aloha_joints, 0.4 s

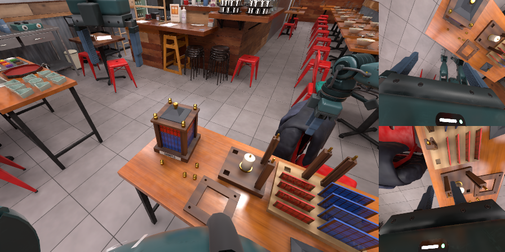R joints 98 42 -103 64 -81 85 -49, 579 -329 283, 0 1 -100, -94 34 1, 42. L joints 138 40 -121 82 124 -99 34, 476 263 510, 0 0 -100, 0 -100 0, 110. Torso joints 470. Base. Camera 112 14 645, 74 13 -66, 17 -99 0
[2.406, 0.703, -2.104, 1.428, 2.162, -1.722, 0.601, 1.00, 1.704, 0.726, -1.801, 1.112, -1.409, 1.487, -0.852, 0.38, 0.470, 0.000, 0.000, 0.000]

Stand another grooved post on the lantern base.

[2.405, 0.702, -2.104, 1.427, 2.161, -1.722, 0.600, 1.00, 1.681, 0.873, -1.803, 1.096, -1.437, 1.471, -0.981, 0.38, 0.470, 0.000, 0.000, 0.000]
